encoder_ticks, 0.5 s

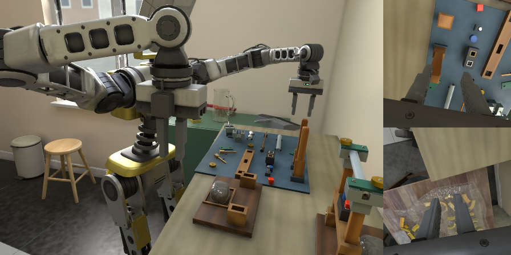R joints 142 61 -123 100 -65 99 -73, 401 -329 324, 0 0 -100, 95 30 0, 20. L joints 115 63 -104 96 -77 97 -39, 441 338 252, 0 -1 -100, -95 -30 0, 43. Torso joints 465. Base. Camera 696 -662 532, -57 75 -34, 79 61 2
3663,2739,645,3189,1308,3178,1216,20,3361,2761,864,3143,1168,3153,1601,43,465,0,0,2048

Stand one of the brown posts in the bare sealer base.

3662,2740,645,3189,1308,3178,1216,20,3354,2771,865,3085,1150,3162,1533,43,465,0,0,2048
